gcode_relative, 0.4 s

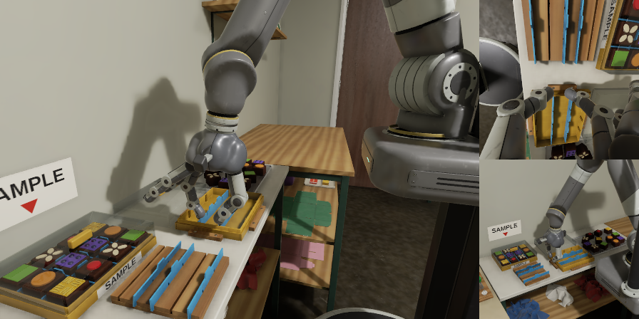R 463 200 78, 16 -1 -99, 99 3 16, 19, tips 0 -22 176, 30 123 158, 0 21 178, -30 120 161. Camera 241 657 336, 31 -91 -28, -95 -32 0

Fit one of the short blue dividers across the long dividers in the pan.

G91 G1 X-40.4 Y95.5 Z-8.0 A0.4 B2.7 C1.3 S19.9
M100 (ring) 0.0 1.2 -1.1
